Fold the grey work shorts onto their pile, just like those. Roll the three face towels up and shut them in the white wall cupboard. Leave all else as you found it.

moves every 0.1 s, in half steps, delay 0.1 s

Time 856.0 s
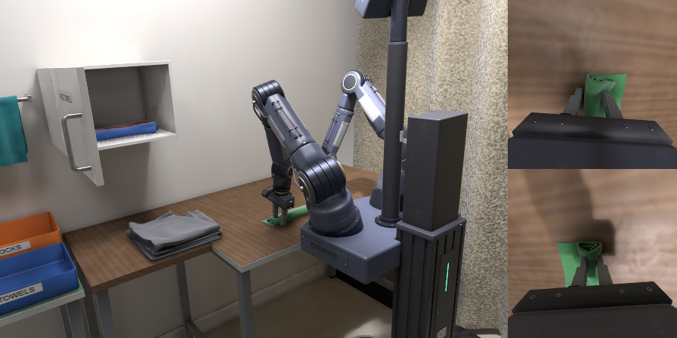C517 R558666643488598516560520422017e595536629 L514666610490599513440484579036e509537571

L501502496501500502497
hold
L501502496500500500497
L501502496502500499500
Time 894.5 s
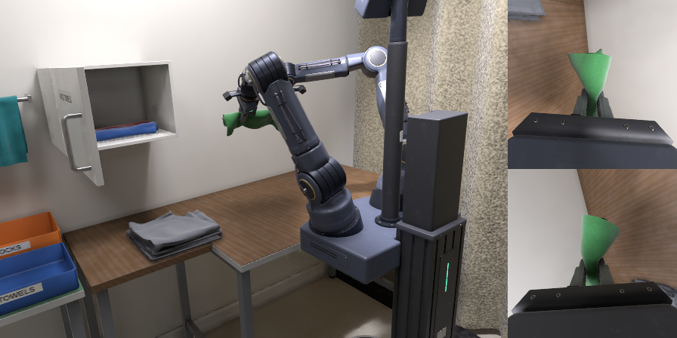C517 R513565650475572565526569433020e605516604 L482565637474572565474430567017e507516521

hold
hold
L504500499
hold
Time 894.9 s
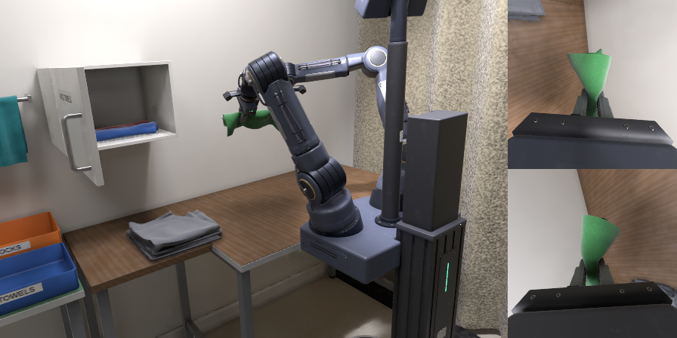C517 R513565650475572565526569433020e605516604 L482565637474572565474430567017e507516521

hold
hold
hold
R504496499 L504496499
R504486499e502488506 L504484499e496488501
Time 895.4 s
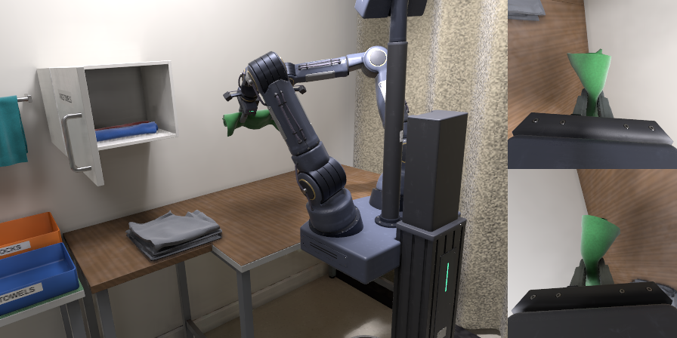C517 R513565650475572565526569433020e605516604 L482565637474572565474430567017e507516522

R501468498e500472506 L502468499e496470499
R501454498e499458502 L501454498e498458501
R501448498e500456500 L501448498e500456500
R502448499e500456500 L502448499e500456500
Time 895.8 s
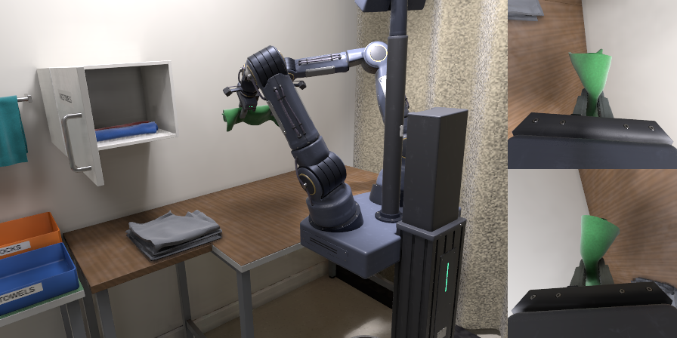C517 R513559650475572565526569433020e605509605 L482558637474572565474430567017e507509521

R502460499e499458502 L502460499e499458502
R502478499e499470502 L502478499e498470501
hold
hold
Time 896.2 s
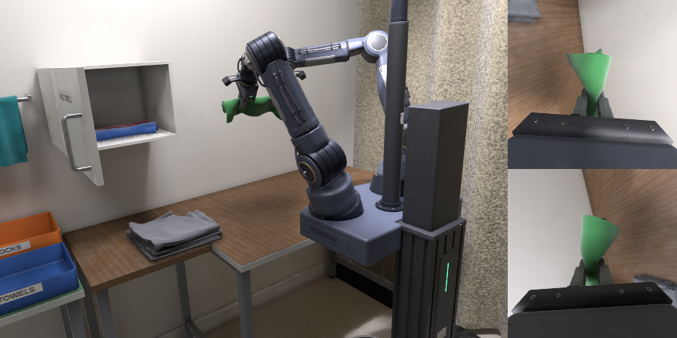C517 R513552650475572565526569433020e605502605 L482552637474572565474430567017e507502522

hold
hold
hold
hold
